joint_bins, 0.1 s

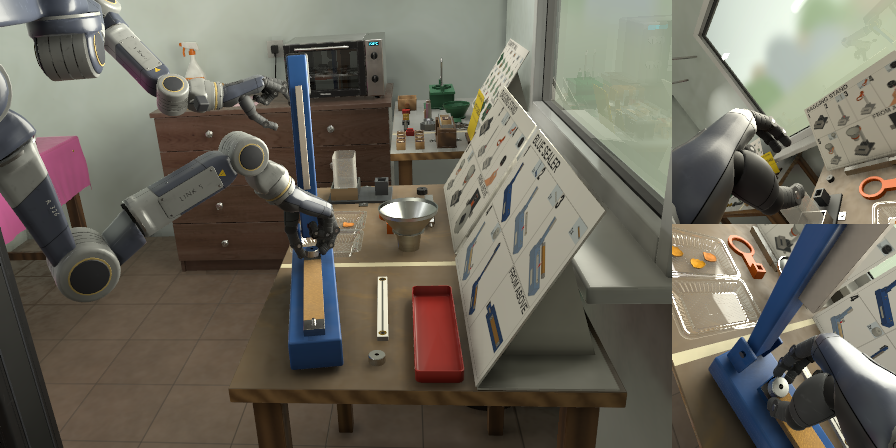R joints -44 24 16 87 -8 -73 2, 495 53 84, -1 0 -100, 90 43 -1, 25, tips 15 27 125, 24 67 126, 6 67 125, -10 40 63, -21 39 56. L joints 93 99 -130 129 -37 -56 129, 452 379 273, 68 18 -71, -68 -18 -71, 48, tips 15 -15 124, 24 -78 125, 6 -79 125, -10 -40 66, -21 -39 59. Torso joints 635. Base. Camera 511 -1008 554, 3 93 -37, 100 -6 -7

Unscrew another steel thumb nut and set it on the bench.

119 134 128 120 99 117 176 46 127 131 128 128 125 128 128 126 128 128 128 129 128 128 129 128 128 128 128 128 128 128 128 128 128 128 128 128 128 128 128 128 128 128 128 128 128 128 128 128 128 128
